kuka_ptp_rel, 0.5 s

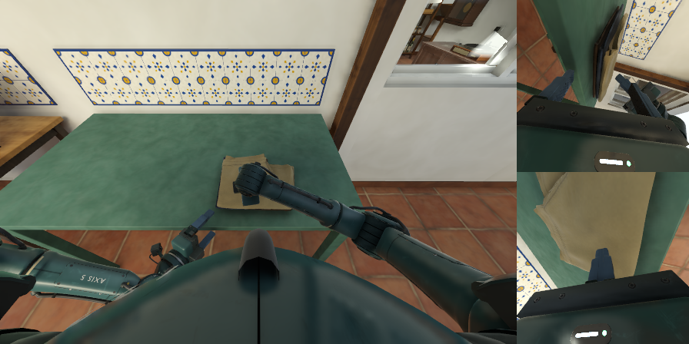R joints 42 9 -67 98 17 -89 -31, 469 38 890, 50 10 -86, -85 -14 -51, 0. L joints 50 56 -125 117 -69 -64 35, 355 153 855, 86 -46 -23, 20 -12 97, 99. Torso joints 455. Base. Head 0 48. Camera 108 0 1382, 67 0 -74, 0 -100 0

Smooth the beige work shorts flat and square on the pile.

R: PTP_REL {A1 -0.80, A2 0.09, A3 -0.63, A4 -1.31, A5 -0.79, A6 1.82, A7 0.16}
